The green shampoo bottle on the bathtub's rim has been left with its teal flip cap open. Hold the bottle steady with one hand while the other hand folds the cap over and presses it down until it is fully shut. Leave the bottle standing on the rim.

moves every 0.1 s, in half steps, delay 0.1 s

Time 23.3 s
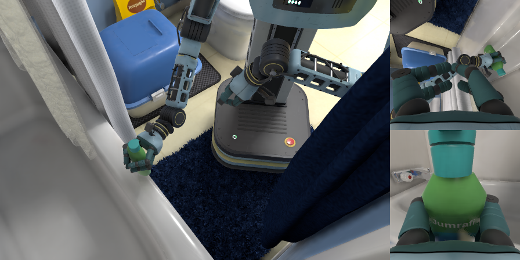C560 R447716341440499420420500560002t519489627i519507625m481508626r481489626e501669444 L524681379458590512451489414000t502500633i519487605m481488606r481512606e621646364

R469550488502522498500
R490536495
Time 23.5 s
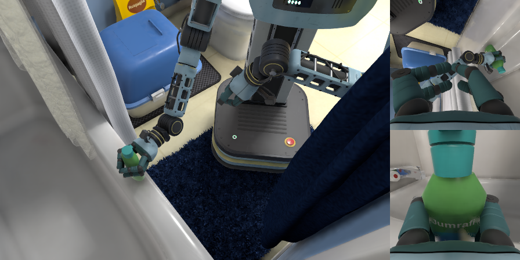C560 R443721339434499425425500566002t519489627i519507625m481508626r481489626e501670435 L524681379458590512451489414000t502500633i519487605m481488606r481512606e621646364

R498524498
hold
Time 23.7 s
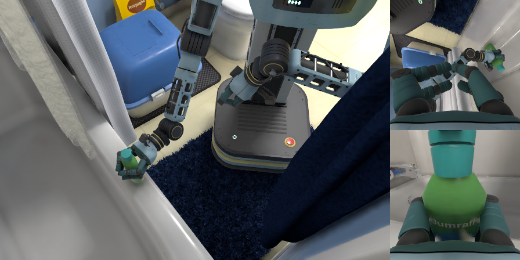C560 R442724339431500427427500569002t519489627i519507625m481508626r481489626e502671430 L524681379458590512451489414000t502500633i519487605m481488606r481512606e621646364

hold
R502502502
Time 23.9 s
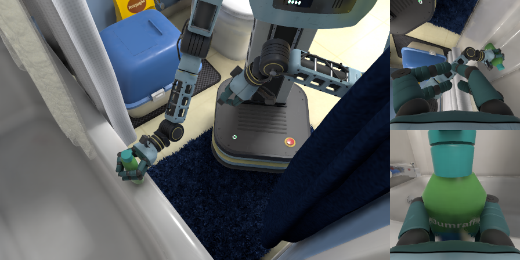C560 R442725338431500428428500569002t519489627i519507625m481508626r481489626e502671428 L524680379458590512451489414000t502500633i519487605m481488606r481512606e621646364

hold
hold
hold
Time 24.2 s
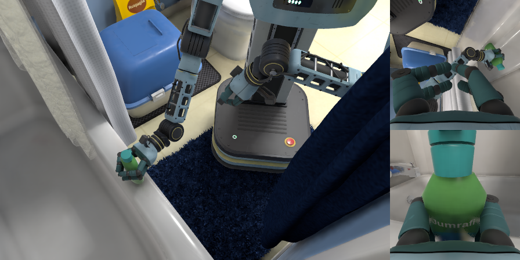C560 R441725338431501428428500569002t519489627i519507625m481508626r481489626e502671428 L524680379458590512451489414000t502500633i519487605m481488606r481512606e621646364

R500498500
hold
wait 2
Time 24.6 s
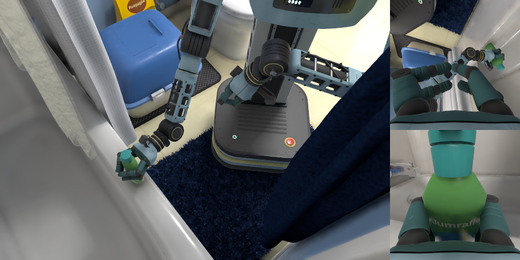C560 R441725338431501428428500569002t519489627i519507625m481508626r481489626e502671428 L524681379458590512451489414000t502500633i519487605m481488606r481512606e621646364

R502498502500500500500
hold
